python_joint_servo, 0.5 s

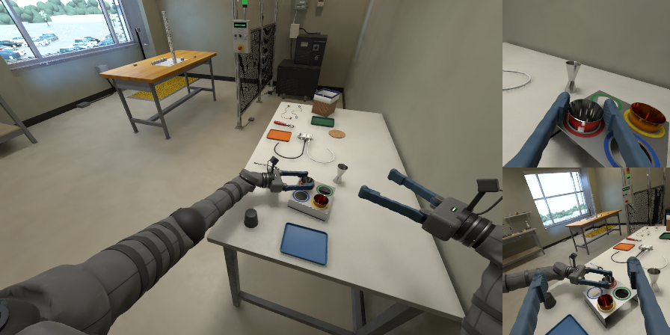R joints 13 11 19 124 -133 92 -60, 544 -200 280, 66 74 -10, 74 -67 -8, 124. L joints 50 6 -40 33 -71 59 -118, 745 -41 69, 39 -91 -12, -92 -39 -1, 52. Camera 102 22 637, 74 20 -64, 26 -96 0
right.servo_j([0.222, 0.186, 0.337, 2.162, -2.327, 1.610, -1.045])
right.gripper.move(0.124)
left.servo_j([0.881, 0.096, -0.692, 0.576, -1.233, 1.035, -2.056])
left.gripper.move(0.052)

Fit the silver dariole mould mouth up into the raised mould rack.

left.servo_j([0.883, 0.098, -0.693, 0.575, -1.234, 1.035, -2.054])
left.gripper.move(0.076)
